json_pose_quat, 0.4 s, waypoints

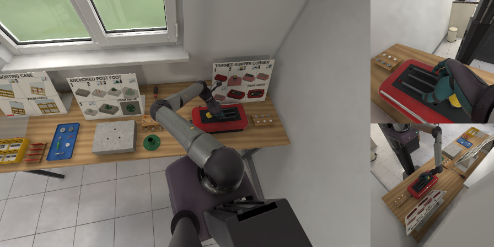R 446 -251 108, -2 -58 -81, -100 4 -1, 47, tips 15 4 125, 15 89 126, 6 43 71, -10 40 63, -21 39 57. Base. Camera 5 136 955, 45 -13 -88, -28 -96 0
{"arm": {"position": [0.446, -0.251, 0.108], "rotation": [0.219, 0.659, -0.686, 0.215], "gripper": 0.047, "thumb": [0.015, 0.004, 0.125], "index": [0.015, 0.089, 0.126], "middle": [0.006, 0.043, 0.071], "ring": [-0.010, 0.040, 0.063], "little": [-0.021, 0.039, 0.057]}, "base": [0.000, 0.000, 0.000]}

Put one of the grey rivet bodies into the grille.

{"arm": {"position": [0.432, -0.297, 0.123], "rotation": [0.179, 0.768, -0.565, 0.244], "gripper": 0.022, "thumb": [0.015, 0.021, 0.124], "index": [0.015, 0.069, 0.126], "middle": [0.006, 0.044, 0.075], "ring": [-0.010, 0.041, 0.066], "little": [-0.021, 0.039, 0.060]}, "base": [0.001, 0.000, 0.000]}
